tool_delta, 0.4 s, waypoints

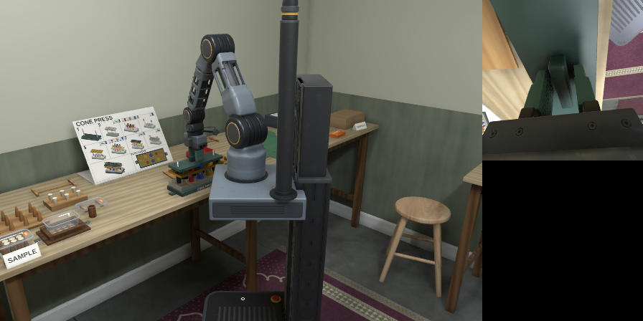R -197 598 1629, 1 100 1, 70 0 -71, 30. Base. Camera 733, 0 35 94, 100 1 0

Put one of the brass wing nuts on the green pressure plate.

R504498476 B500500500
